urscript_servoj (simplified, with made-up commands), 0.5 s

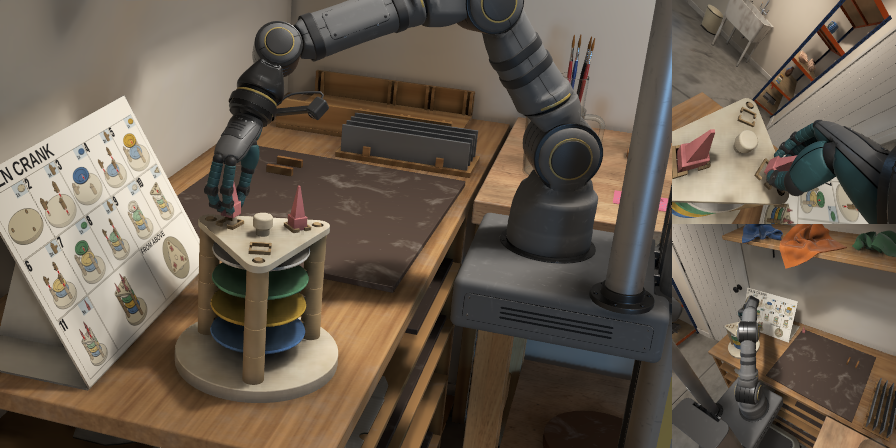R joints -19 27 17 83 28 45 -60, 456 351 1080, 1 4 -100, 22 97 4, 16, tips 13 26 104, 18 54 105, 3 55 105. Torso joints 588. Base. Camera -5 1542 1589, 24 -89 -39, -96 -28 6
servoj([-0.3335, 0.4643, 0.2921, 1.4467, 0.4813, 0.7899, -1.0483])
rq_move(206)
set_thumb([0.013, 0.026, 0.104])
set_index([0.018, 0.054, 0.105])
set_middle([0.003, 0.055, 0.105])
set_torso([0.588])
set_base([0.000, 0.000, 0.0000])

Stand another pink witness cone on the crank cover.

servoj([-0.3329, 0.4631, 0.2928, 1.4597, 0.4847, 0.7732, -1.0485])
rq_move(252)
set_thumb([0.013, 0.036, 0.101])
set_index([0.018, 0.046, 0.103])
set_middle([0.003, 0.051, 0.103])
set_base([0.000, 0.000, 0.0001])
